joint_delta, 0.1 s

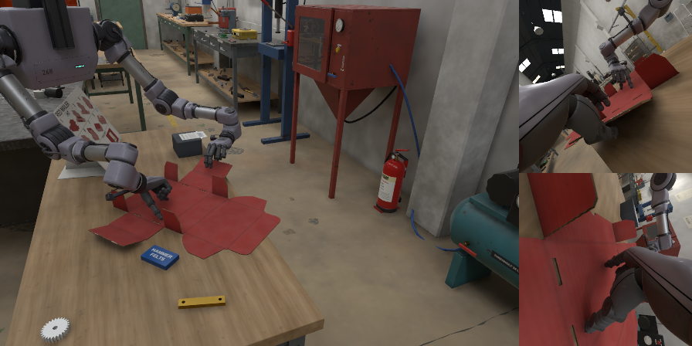R joints 27 -10 72 39 -93 -123, 557 -42 796, 41 29 -86, -53 85 3, 72, tips 15 -12 123, 26 107 124, 5 43 74, -11 40 66, -27 38 59. L joints 24 23 64 98 -85 -92, 537 236 826, 20 -60 -77, -16 76 -63, 40, tips 15 -19 124, 23 -74 125, 5 -74 125, -11 -40 66, -27 -37 59. Torso joints 456. Base. Camera 1364 -749 1447, -47 76 -45, 85 53 1

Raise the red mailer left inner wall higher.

R498504482509507494485t509504501i500501499m500499500r500500499l500500499 L493504510504501504493t500496500i500505500m500505500r500500500l500501500 T499 B500500500
